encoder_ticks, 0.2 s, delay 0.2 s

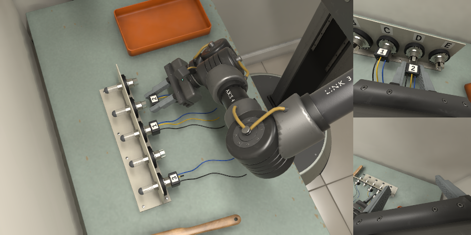R joints 118 -19 118 111 84 -20 -31, 610 -273 352, 60 32 -73, 50 -86 3, 110. L joints 61 7 -115 101 -24 -90 -43, 501 6 52, 83 -4 -55, -5 -100 0, 29. Torso joints 816. Camera 663 456 1016, -19 -36 -91, -92 40 3
3393,1826,3393,3317,2999,1820,1696,110,2742,2129,744,3192,1775,1026,1557,29,816

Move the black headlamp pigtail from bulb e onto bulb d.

3393,1826,3393,3317,2999,1820,1696,110,2746,2129,744,3184,1775,1035,1557,0,816
